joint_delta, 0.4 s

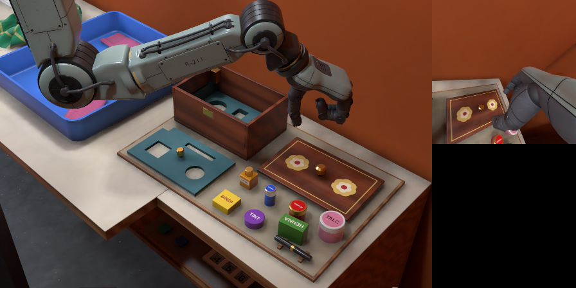R joints 31 1 110 7 -74 -1, 536 -215 210, 6 9 -99, 89 -46 1, 42, tips 20 15 149, 20 99 150, 8 52 90, -13 48 80. Torso joints 834. Camera -92 -892 891, 39 67 -64, 86 -51 0

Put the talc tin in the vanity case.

R599509423500570542495t500504500i500494500m500500499r500501500
